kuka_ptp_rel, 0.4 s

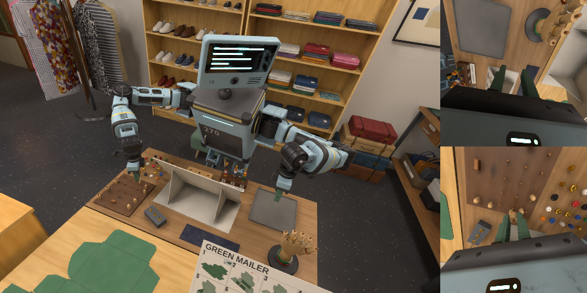R joints 129 48 -117 106 -85 72 110, 490 -256 900, 0 0 -100, -82 -57 0, 15. L joints 123 79 -78 121 102 -105 -41, 383 393 1056, 1 -1 -100, 99 11 1, 32. Torso joints 422. Base. Camera 1018 379 1703, -74 -30 -60, -44 89 10

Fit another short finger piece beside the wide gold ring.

R: PTP_REL {A1 3.66, A2 1.80, A3 3.32, A4 1.04, A5 3.22, A6 4.18, A7 -14.39}
R: GRIP(0.1)
L: PTP_REL {A1 -0.05, A2 0.05, A3 -0.03, A4 0.05, A5 -0.02, A6 0.05, A7 0.00}
